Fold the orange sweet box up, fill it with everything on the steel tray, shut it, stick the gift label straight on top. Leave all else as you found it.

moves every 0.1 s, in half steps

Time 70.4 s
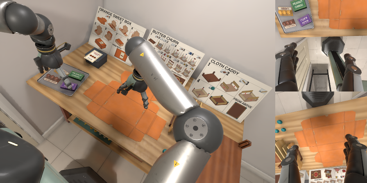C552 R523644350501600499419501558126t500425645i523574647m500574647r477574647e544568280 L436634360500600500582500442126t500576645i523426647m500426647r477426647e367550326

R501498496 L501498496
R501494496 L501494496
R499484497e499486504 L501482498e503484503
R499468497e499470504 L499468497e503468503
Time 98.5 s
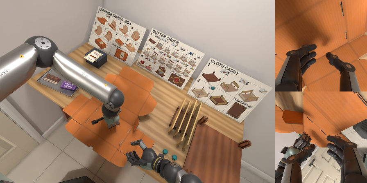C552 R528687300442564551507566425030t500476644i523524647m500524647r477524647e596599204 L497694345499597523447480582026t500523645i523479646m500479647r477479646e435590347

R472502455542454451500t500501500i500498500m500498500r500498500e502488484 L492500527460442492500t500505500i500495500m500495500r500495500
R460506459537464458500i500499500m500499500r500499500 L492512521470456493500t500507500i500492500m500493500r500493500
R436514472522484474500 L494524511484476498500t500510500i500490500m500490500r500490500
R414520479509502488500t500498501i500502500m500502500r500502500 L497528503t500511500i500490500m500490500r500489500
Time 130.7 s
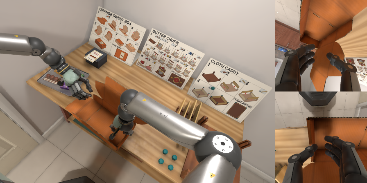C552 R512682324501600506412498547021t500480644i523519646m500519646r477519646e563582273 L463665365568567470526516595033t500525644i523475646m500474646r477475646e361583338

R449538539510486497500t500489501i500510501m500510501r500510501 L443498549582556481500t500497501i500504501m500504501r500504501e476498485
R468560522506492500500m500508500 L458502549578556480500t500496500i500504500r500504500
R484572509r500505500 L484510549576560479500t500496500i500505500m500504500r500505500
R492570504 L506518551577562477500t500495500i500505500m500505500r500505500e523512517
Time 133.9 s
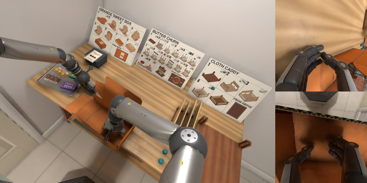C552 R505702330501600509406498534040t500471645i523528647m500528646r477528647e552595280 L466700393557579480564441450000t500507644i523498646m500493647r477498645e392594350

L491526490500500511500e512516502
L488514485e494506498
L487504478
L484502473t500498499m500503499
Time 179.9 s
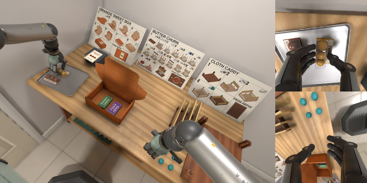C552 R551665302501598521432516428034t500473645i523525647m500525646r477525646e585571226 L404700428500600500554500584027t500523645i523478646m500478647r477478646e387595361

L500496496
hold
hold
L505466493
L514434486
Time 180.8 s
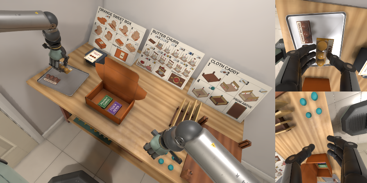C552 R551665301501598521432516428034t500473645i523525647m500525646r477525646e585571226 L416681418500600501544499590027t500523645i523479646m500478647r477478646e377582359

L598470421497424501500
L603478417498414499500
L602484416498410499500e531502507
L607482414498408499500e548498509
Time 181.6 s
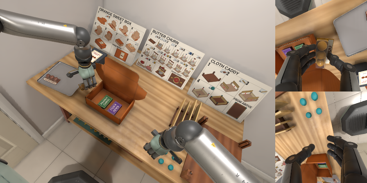C552 R551665302501598521432516428034t500473645i523525647m500525646r477525646e585571226 L462674385500600500439500579027t500523645i523479646m500478647r477478646e397576361

L611500441500468500500e601496493
L612502439498470499500e606502486
L612502439498468499500e611500477
L607502442500470500500e607508471
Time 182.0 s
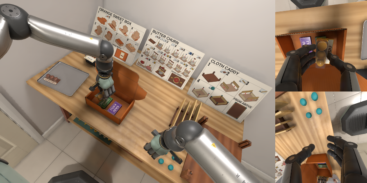C552 R551665302501598521432516428034t500473645i523525647m500525646r477525646e585571226 L487675372499600500421500562027t500523645i523479646m500478647r477478646e420575358

L588520452501476498500e589528473
L564542464501482498500e569536476
L532564482501490498500
L509576493
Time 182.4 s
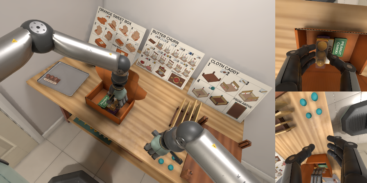C552 R551665301501598521432516428034t500473645i523525647m500525646r477525646e585571226 L503684364499600500414499550027t500523645i523479646m500478647r477478646e435582353

L497564501
L496546500t500490497i500505498m500505498r500504499
L496524499t500496499i500502500m500502500r500502500
L497508497500500500500t500501500i500499500m500499500r500499500
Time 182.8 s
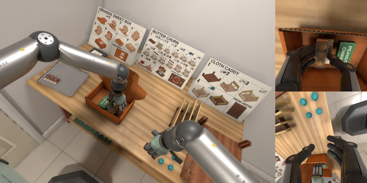C552 R551665302501598521432516428034t500473645i523525647m500525646r477525646e585571226 L503695364500600500414500550028t500524645i523478646m500478647r477478646e437589352

hold
Lt500501500i500499500m500499500r500499500
Lt500501500i500499500m500499500r500499500
Lt500503500i500497500m500497500r500497500
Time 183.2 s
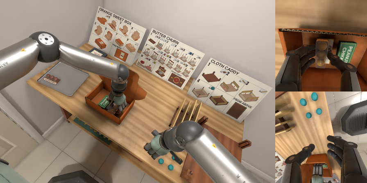C552 R551665301501598521432516428034t500473645i523525647m500525646r477525646e585571226 L503695364500600500413500550031t500525645i523477647m500477647r477477646e437589352

hold
Lm500497500
Li500498500
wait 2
Lr500499500
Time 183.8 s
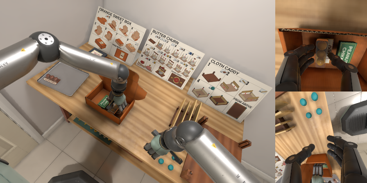C552 R551665301501598521432516428034t500473645i523525647m500525646r477525646e585571226 L503695364500600500413500550037t500528645i523473647m500473647r477474646e437589352

hold
L495500502
hold
hold
hold
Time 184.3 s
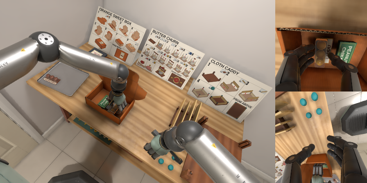C552 R551665301501598521432516428034t500473645i523525647m500525646r477525646e585571226 L503695365500600500413500550037t500528645i523473647m500473647r477473646e437589352

L494462498
L490428498500502500500
L467420509501510498500
L437434521500522500500
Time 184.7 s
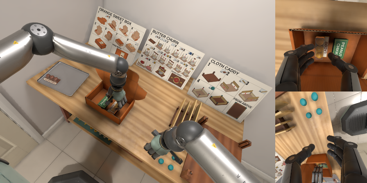C552 R551665301500598521432516428034t500473645i523525647m500525646r477525646e585571226 L500684365500600501415500553037t500528645i523473647m500473647r477473646e432582355

L404456545500534500500e421454524
L384476559500542500500
L376484565498546499500
L372486568500548500500
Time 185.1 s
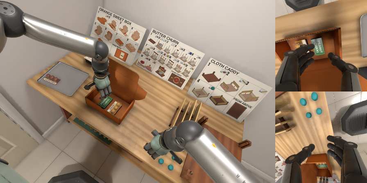C552 R551665302501598521432516428034t500473645i523525647m500525646r477525646e585571226 L476677377500600500435500576037t500528645i523473647m500473647r477473646e410574360

L374486564500548500500e411476503
L372486563499548502500t500501500
L373490560502548501500e412498495
L367496559502548501500t500502500i500499500m500499500r500499500e409510492
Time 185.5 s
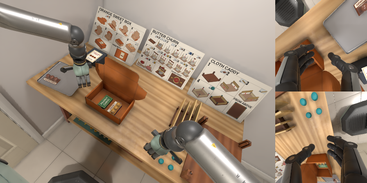C552 R551665301501598521432516428034t500473645i523525647m500525646r477525646e585571226 L449674391500600500466500594038t500529645i523473647m500473647r477473646e389570360

L367500555500548500500e412520489
L370502552500548500500i500498500m500498500
L368504551502548501500r500499500e433518484
L367502553502548501500t500501500r500498500e440518482
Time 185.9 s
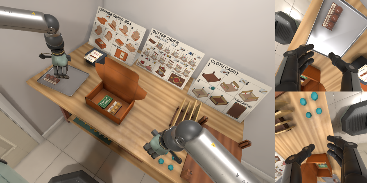C552 R551665302501598521432516428034t500473645i523525647m500525646r477525646e585571226 L420675403501600500501500600041t500530645i523472647m500472647r477472646e370573356

L368504551502548501500i500499500e454518485
L378502546502544501500t500501500e463516486
L422500526502528501500e481510493
L476498506e498504499
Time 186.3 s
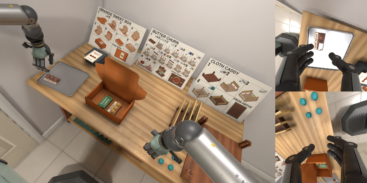C552 R551665302501598521432516428034t500473645i523525647m500525646r477525646e585571226 L395676413501600500530500595042t500531645i523471647m500471647r477471646e360577352

L502496501501502503500e511502506
hold
L503498497
hold
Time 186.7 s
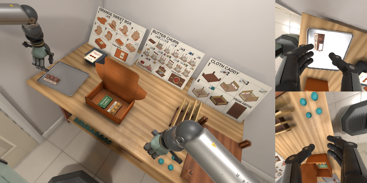C552 R551665302501598521432516428034t500473645i523525647m500525646r477525646e585571226 L395676413500600500531500595042t500531645i523471647m500471647r477471646e361577353

hold
L501498496
hold
L501496496
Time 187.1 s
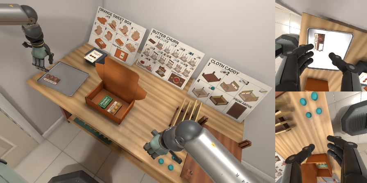C552 R551665302501598521432516428034t500473645i523525647m500525646r477525646e585571226 L395676413500600500531500595042t500531645i523471647m500471647r477471646e361577353

L501496496
hold
hold
L500540496500502500500
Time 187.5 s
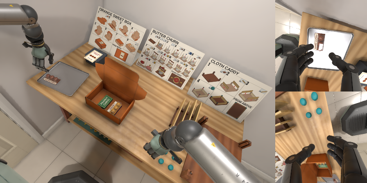C552 R551665302501598521432516428034t500473645i523525647m500525646r477525646e585571226 L396677413500600500531500595042t500531645i523471647m500471647r477470646e361577353

L500582494500506500500e511546510
L498592495
L497578497500502500500
L500556496
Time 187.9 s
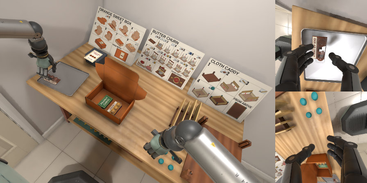C552 R551665302501598521432516428034t500473645i523525647m500525646r477525646e585571226 L395696412500600499534501594042t500531645i523471647m500471647r477470646e364586355

L500540496
L500520496
hold
hold
Lt500498500i500502500m500503500r500501500
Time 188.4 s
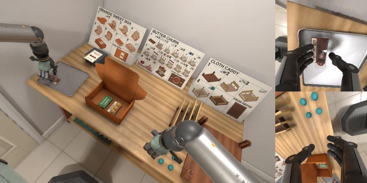C552 R551665302501598521432516428034t500473645i523525647m500525646r477525646e585571226 L395700412500600500534500594042t500531645i523471647m500471647r477470646e365589355

Lt500495500i500506500m500506500r500505500
L501498498t500491500i500509500m500510500r500508500
Lt500489500i500511500m500506500r500511500
Lt500495500i500505500m500506499r500505500
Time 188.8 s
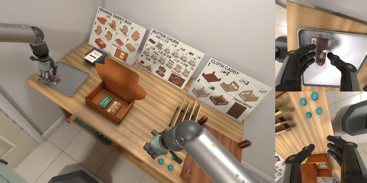C552 R551665302501598521432516428034t500473645i523525647m500525646r477525646e585571226 L396700412500600500534500594029t500525645i523478647m500478647r477477647e365589355

Lt500501500i500501500m500501499r500501500
Lt500495498i500503499m500505499r500502499
Lt500489496i500506498m500506498r500504498
Lt500484495i500507498m500508498r500506498
Li500507498
Lt500486496
Lm500508498
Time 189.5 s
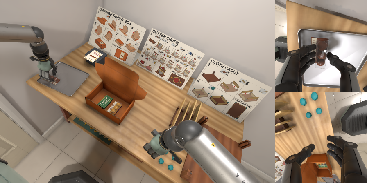C552 R551665302501598521432516428034t500473645i523525647m500525646r477525646e585571226 L396700412500600500534500594027t500524645i523479647m500479647r477478646e365589355

hold
L501492498
L503468497
L511442493
L534424483
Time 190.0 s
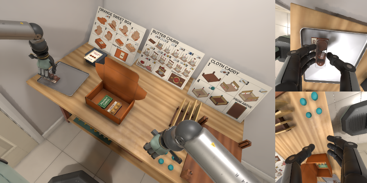C552 R551665302501598521432516428034t500473645i523525647m500525646r477525646e585571226 L396694412500600500534500594027t500524645i523479647m500479647r477478646e363586355

L558418475500496500500
L581432466500478500500
L598450460500458500500
L613466454500440500500e549492518
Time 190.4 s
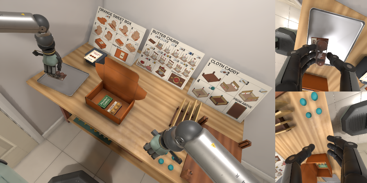C552 R551665302501598521432516428034t500473645i523525647m500525646r477525646e585571226 L413679405500600501518499598027t500524645i523479647m500479647r477478646e365581355

L620478453498428499500e564488522
L621482449498422499500e577488522
L619482448498422499500e587480519
L617486450498428499500e588482516
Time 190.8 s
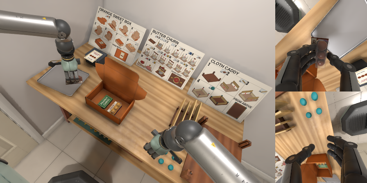C552 R551665302501598521432516428034t500473645i523525647m500525646r477525646e585571226 L440675395500600500463500593027t500524645i523479647m500479647r477478646e380577359

L614488451500436500500e596494512
L615496449500444500500e600494507
L611502449498454499500e597498502
L607502452499458497500e597512498
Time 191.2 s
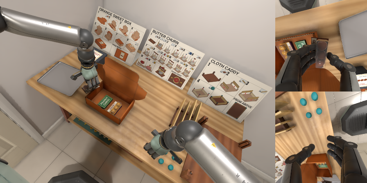C552 R551665302501598521432516428034t500473645i523525647m500525646r477525646e585571226 L465675384500600500428500569027t500524645i523479647m500479647r477478646e400575361

L600510454500462500500e595514492
L578528463501470498500e583508488
L550550476501480498500
L523564489
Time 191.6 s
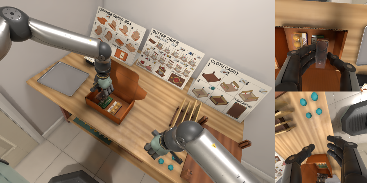C552 R551665301501598521432516428034t500473645i523525647m500525646r477525646e585571226 L483681377500600500414499551027t500524645i523479647m500479647r477478646e417579359

L503572497
L496560500
L496542500t500490497i500506498m500506498r500504499
L496520499500500500500t500497499i500502499m500502499r500501499
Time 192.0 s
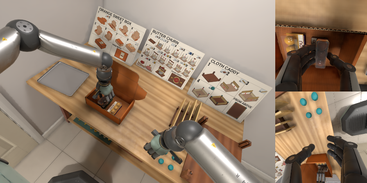C552 R551665302501598521432516428034t500473645i523525647m500525646r477525646e585571226 L484694377500600500414500550027t500524645i523479647m500479647r477478646e420587359

Lt500501500i500499500m500499500r500499500
L499498497
Lt500501500i500499500m500499500r500499500
Li500499500m500499500r500499500
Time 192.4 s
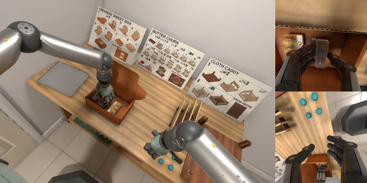C552 R551665301501598521432516428034t500473645i523525647m500525646r477525646e585571226 L484695376500600500413500550031t500525645i523478647m500477647r477477646e420588359

Lt500503500i500497500m500497500r500497500
hold
hold
Lt500501500i500498500m500498500
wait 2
